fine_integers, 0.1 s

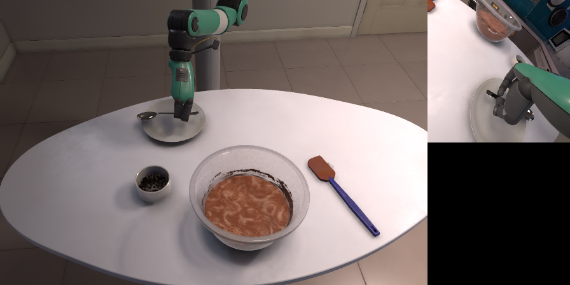R 372 -417 44, -11 -4 -99, 80 -59 -6, 0, tips 24 44 134, 28 68 135, 9 54 84. Camera 1110 -813 787, -57 39 -72, 57 82 0
37156,-41727,4352,-27884,-14095,1797,0,2415,4419,13365,2766,6753,13548,887,5439,8414

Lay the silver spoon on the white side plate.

36875,-41042,2333,-27921,-13771,1816,0,2498,4764,13207,2804,6520,13438,884,5441,8405
